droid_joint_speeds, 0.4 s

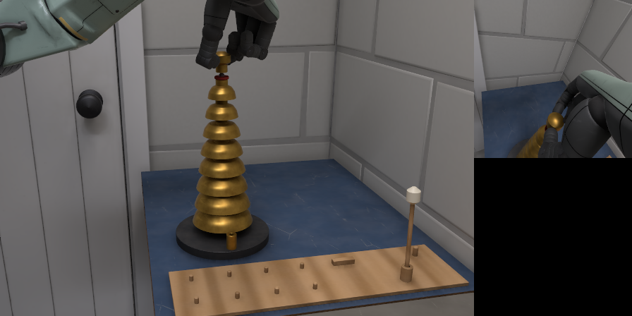R joints 17 25 100 44 -111 -33, 594 -3 286, -21 23 -95, 73 68 0, 12, tips 22 34 128, 24 77 131, 8 53 89, -13 48 79. Torso joints 837. Base. Camera 411 -748 400, 26 91 -32, 96 -27 0

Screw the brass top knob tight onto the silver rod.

[-0.02, -0.30, 0.49, -0.35, 0.35, 0.74, 1.00, 0.002, 0.013, -0.007, 0.003, -0.014, -0.009, 0.000, 0.001, -0.010, 0.000, 0.000, -0.010, 0.000, 0.000, 0.000, 0.000]
